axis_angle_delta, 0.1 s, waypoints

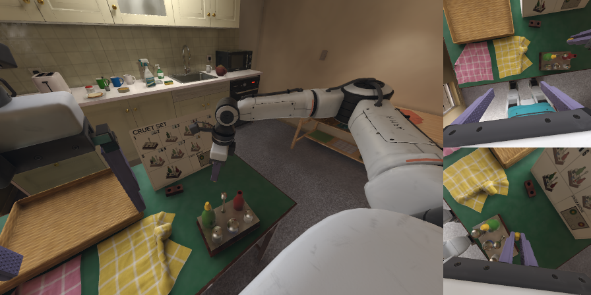R 461 -248 189, 11 11 -99, 73 -68 1, 15. L 325 48 397, 0 0 -100, 0 -100 0, 128. Base. Head -35 37. Camera 141 -50 604, 65 -46 -60, -58 -81 0

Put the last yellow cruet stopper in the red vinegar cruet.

right position: -4.5 -2.9 0.0; rotation: -0.03 0.34 -0.94 1.8; gripper: 0.8
left position: 0.0 0.0 0.0; rotation: 0.69 -0.72 0.11 0.1
base: 0.0 0.0 0.0
